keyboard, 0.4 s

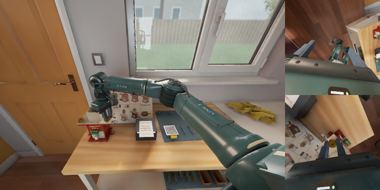R -182 346 386, 0 100 2, -42 2 -91, 24. L -523 74 -38, 0 100 0, 63 0 78, 110. Base. Head -21 29. Camera 500, 0 48 88, 100 0 0

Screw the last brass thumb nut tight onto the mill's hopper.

R> a1 f4 s1 x9
